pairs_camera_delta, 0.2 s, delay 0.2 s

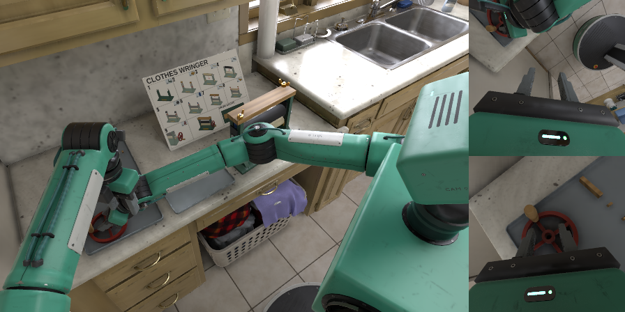R -412 204 922, -70 51 50, -4 -73 68, 44. L -257 117 675, 1 69 73, 97 17 -18, 44. Base. Camera 856, 0 -68 -73

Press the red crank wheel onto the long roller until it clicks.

R: position x=+1 y=+9 z=+10 rotation rx=+0.1 ry=+0.0 rz=+0.1 | L: position x=+0 y=+0 z=+0 rotation rx=-0.1 ry=+0.0 rz=+0.0 | base forward=+0 left=+0 turn_left=+0.0
